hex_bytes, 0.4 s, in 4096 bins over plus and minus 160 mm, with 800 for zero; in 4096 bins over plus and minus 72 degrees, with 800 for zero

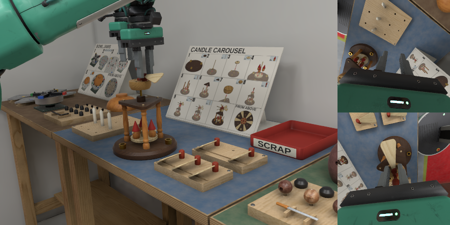R -73 132 987, 1 100 -1, -78 0 -62, 22. L -151 111 1253, 0 100 0, 52 0 86, 32. Base. Camera 362, -1 24 97, 100 6 0

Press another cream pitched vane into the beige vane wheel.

81380C6047FD80182ACDC800800800800800800B69800800800
